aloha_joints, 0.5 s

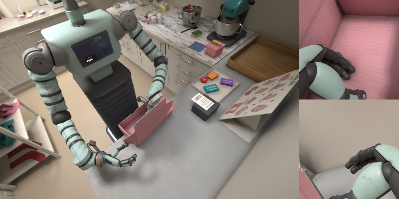R joints 15 18 -2 80 114 -56 12, 513 -149 1038, 5 98 -18, 99 -2 12, 53, tips 13 6 104, 17 72 105, 4 72 105. L joints 34 25 -46 93 75 -91 51, 386 43 922, -43 -2 -90, -76 55 35, 30, tips 12 -17 105, 18 -62 105, 4 -58 104. Torso joints 401. Base. Camera 749 -173 1676, -50 35 -79, 64 76 -7
[0.590, 0.430, -0.808, 1.624, 1.306, -1.588, 0.896, 0.37, 0.012, -0.017, 0.105, 0.018, -0.062, 0.105, 0.004, -0.058, 0.104, 0.267, 0.319, -0.036, 1.399, 1.997, -0.976, 0.211, 0.66, 0.013, 0.006, 0.104, 0.017, 0.072, 0.105, 0.004, 0.072, 0.105, 0.401, 0.000, 0.000, 0.000]

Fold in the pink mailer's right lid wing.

[0.586, 0.426, -0.812, 1.599, 1.308, -1.582, 0.879, 0.54, 0.013, -0.018, 0.104, 0.017, -0.063, 0.105, 0.001, -0.083, 0.108, 0.099, 0.256, -0.129, 1.648, 1.818, -0.864, 0.286, 0.50, 0.013, 0.014, 0.104, 0.017, 0.067, 0.105, 0.004, 0.067, 0.105, 0.400, 0.000, 0.000, 0.000]
